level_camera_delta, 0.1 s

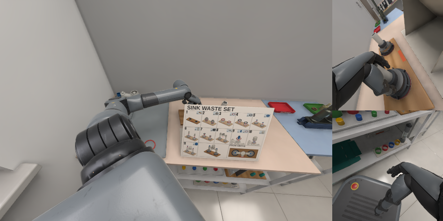R 152 986 -51, -52 85 8, 78 43 46, 96, tips 17 -13 122, 29 106 123, 6 107 125, -18 107 121. L 188 558 547, 1 100 0, -98 1 -18, 55, tips 17 -11 124, 27 -82 125, 6 -82 125, -13 -40 67. Base. Head 54 46. Camera 1464, 0 72 70, 100 0 0

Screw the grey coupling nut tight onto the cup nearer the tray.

R500500500t500500500i500500500m500500500r500500500 L501501501500502500490t500495500i500505500m500505500r500500500 B500500500 E499500
